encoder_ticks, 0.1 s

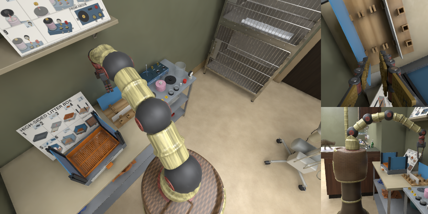R joints 14 50 19 52 1 60 -82, 782 -184 254, -1 1 -100, -93 37 1, 21. Torso joints 344. Base. Camera 29 134 1075, 37 -44 -82, -76 -65 0
2207,2613,2265,2641,2054,2725,1112,21,344,0,0,2048

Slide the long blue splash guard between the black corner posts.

2223,2701,2226,2556,2052,2750,992,21,344,0,0,2048
